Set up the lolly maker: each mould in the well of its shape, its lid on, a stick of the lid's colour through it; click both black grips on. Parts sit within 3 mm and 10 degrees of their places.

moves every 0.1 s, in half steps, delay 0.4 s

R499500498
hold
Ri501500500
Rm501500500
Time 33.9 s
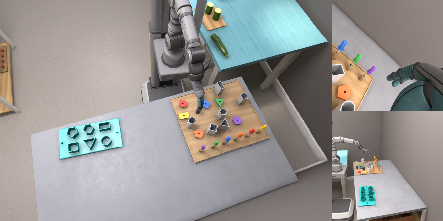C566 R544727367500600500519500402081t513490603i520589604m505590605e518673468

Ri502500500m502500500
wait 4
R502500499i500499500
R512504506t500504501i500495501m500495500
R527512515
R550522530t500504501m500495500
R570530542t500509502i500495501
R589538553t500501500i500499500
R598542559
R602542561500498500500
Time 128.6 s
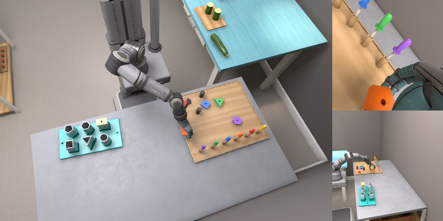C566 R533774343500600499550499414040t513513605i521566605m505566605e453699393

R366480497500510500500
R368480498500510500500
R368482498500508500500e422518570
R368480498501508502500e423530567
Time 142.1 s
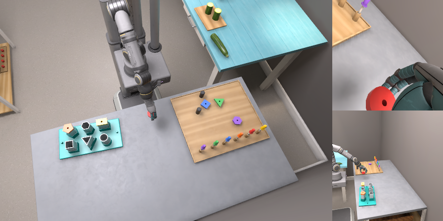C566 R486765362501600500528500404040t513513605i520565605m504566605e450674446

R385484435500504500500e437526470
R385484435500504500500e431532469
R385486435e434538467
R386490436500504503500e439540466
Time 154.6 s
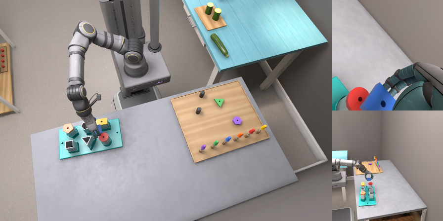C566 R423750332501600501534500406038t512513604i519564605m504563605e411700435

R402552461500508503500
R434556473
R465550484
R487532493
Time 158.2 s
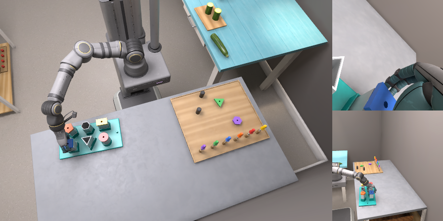C566 R390767320498600498516498401043t510510604i520565605m505566606e406716421

R500490500t501501500
Ri500499500m501499500
hold
Rt500501500
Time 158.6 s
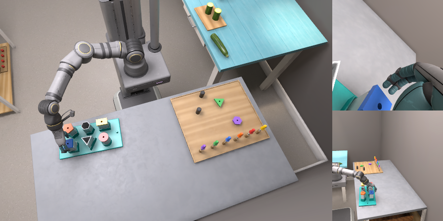C566 R390763320500600499516499401054t512506604i520572605m505572606e406716420

Rt500504500i500497500m500497500
Rt500510500i500491500m500492500
R502500499501500502500t500513500i500488500m500488500
Rt501504500i500498500m500499500
Rt500499500i500499500m500499500
Rt500502500i500496500m500496500
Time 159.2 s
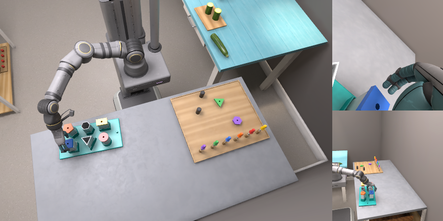C566 R389762320500600499516499401050t512507604i520570605m506570605e407716420

Ri500495500m500495500
Rt500504500m500496500
Rt500501500i501500500
R500508500t501505500i500497500m500496499
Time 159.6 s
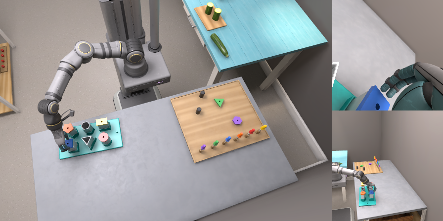C566 R389762320500600500516500401036t513515604i520563605m506564605e407715420

R500516500t500501500i500499500m500499500
R500520500t500502500i500499500m500499500
R502524499i500501500m500501500
R500522500
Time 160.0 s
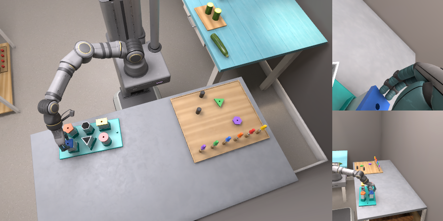C566 R389762320500600500516500401027t513519604i520559605m506558605e407716420

R500528500m500502500
R500534497502500499500t500500501
R500540497i500501501
Rt500502500i500499500m500499500
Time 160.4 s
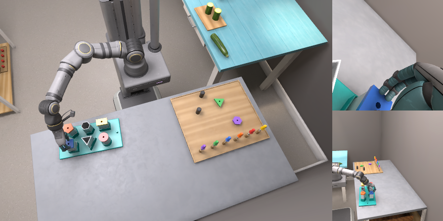C566 R390764320500600499516500401024t513520604i520557605m506557605e406716420

Rt501507498i500497499m500496499
R499530498t501513497i499494499m499493498
R499520498
R499508498m500497499
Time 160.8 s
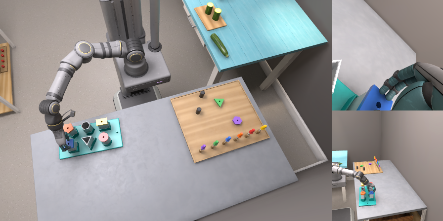C566 R390764320500600499516499401024t512521604i520558605m506558605e406716419

R498498501t501504499i500499500m501500500
R498496501t500497501i501503501m500502501
R500496500t499488503i501508502m500506502
Ri501507502
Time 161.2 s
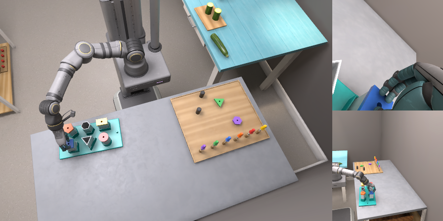C566 R390765320500600499516499401012t513529602i519553604m505552603e406717419

Rm500504501
hold
hold
R503488500t500493500i500507500m500506500
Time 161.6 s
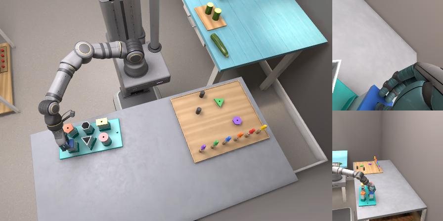C566 R390764320500600500516500401013t513529603i520554604m505554604e406716420

R506472501t500488500i500514499m500511500
R526456505500498500500t500484500i500516499m500516500
R556450510t500482500i500516500m500517500
R592460518500492500500t500484500i500513500m500516500
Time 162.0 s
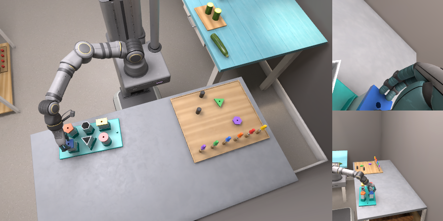C566 R390764320500600500516500401024t512521604i520558606m505558605e406716420

R617476524500490500500m500510500
R629494527500486500500i500504500
R635506528500484500500
R635514528502482499500
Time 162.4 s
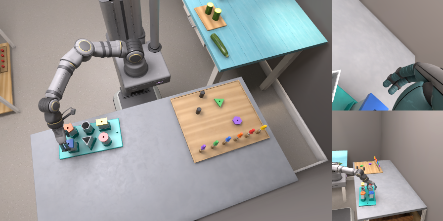C566 R393758321500600500517500401057t512505604i520576605m505574605e407712422

R635520528502482499500
R635522528502482499500
R633524529502482499500
R632524528500482500500
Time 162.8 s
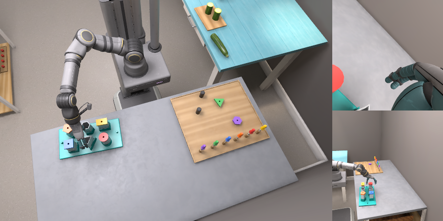C566 R418756326500600500525500403077t512495604i520584605m505584605e411702429

R632526528500482500500
R633526526499482498500
R633526526500484497500
R632524528502484499500e543474470
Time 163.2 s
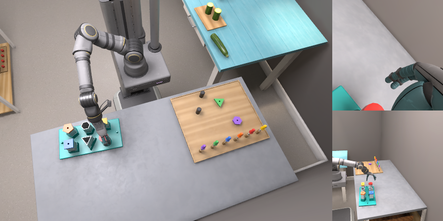C566 R438759331500600500534500406077t512495604i520584605m505584605e414697430

R632524528502482499500
R632524528500482500500
R632524528500482500500
R633524529500482500500
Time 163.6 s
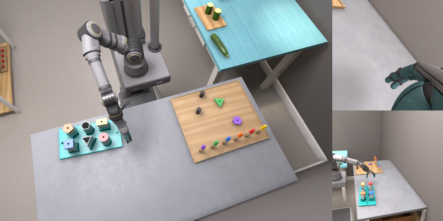C566 R462764336500600500544500410077t512495604i520584605m505584605e421691427

R633524529499482498500
R632524528499484498500
R632524528500484500500
R632522528500482500500
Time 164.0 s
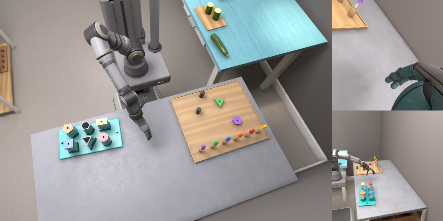C566 R485768341499600500553500415077t512495604i520584605m505584605e431687421

R633524529500482500500
R632524528500482500500e572518452
R635524528500484500500e559532442
R630524529499486498500e547548434
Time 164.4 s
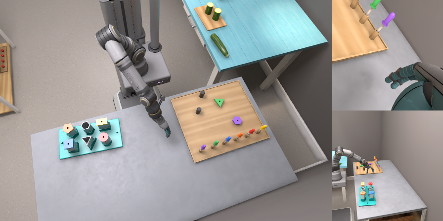C566 R508772346500600500561500421077t512495604i520584605m505584605e446683414

R626522527499488498500e543558432
R604518521e536556442
R578512516e528550454
R544506509
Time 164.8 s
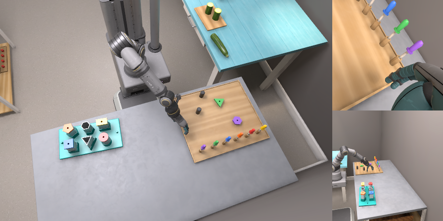C566 R532777351499600500570501428077t512495604i520584605m505584605e459686405

hold
hold
hold
hold
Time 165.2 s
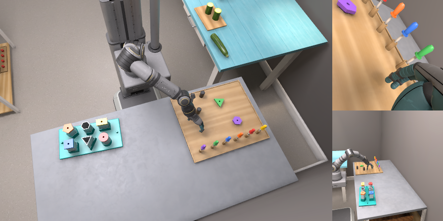C566 R552781356499600500573500432077t512495604i520584605m505584605e466697393

hold
hold
hold
R497500500
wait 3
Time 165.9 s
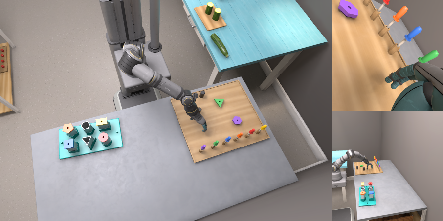C566 R554781356500600500573500432077t512495604i520584605m505584605e467697393

R499498498 B501502500
B504512500
B508526500
B511537500
B512538500
B509530500
B504515500
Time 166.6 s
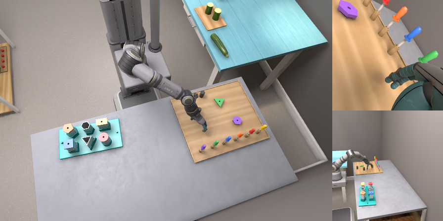C566 R556780356500600500573500432077t512495604i520584605m505584605e472697393

hold
hold
hold
hold
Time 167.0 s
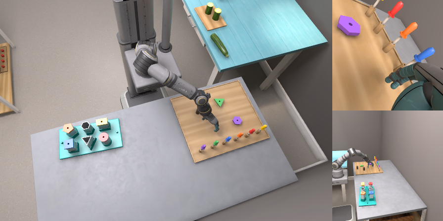C566 R573781357499600500573500432077t512495604i520584605m505584605e485697394

R500500500
hold
hold
R501488512500504500500e497496502
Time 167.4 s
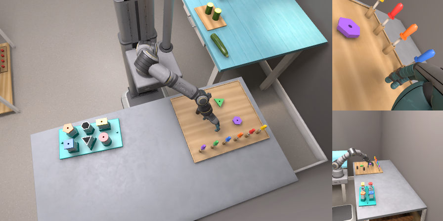C566 R572781357500600500573500432077t512495604i520584605m505584605e485697394

R505472526500510500500e493490508
R510446553500522500500e501470527
R516426573500534500500e514450547
R518414587500540500500e523440563
R520414588500542500500
